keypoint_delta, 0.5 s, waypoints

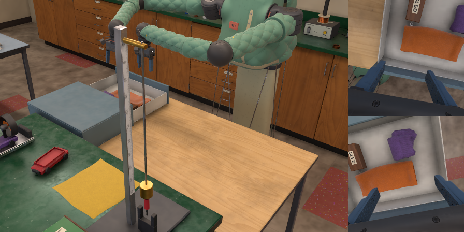R -331 838 2007, -10 99 -12, -79 0 62, 104. L -147 824 1924, 1 100 0, -78 1 62, 76. Base. Camera 1065, 1 51 86, 100 -2 0

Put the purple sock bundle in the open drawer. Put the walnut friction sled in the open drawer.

done
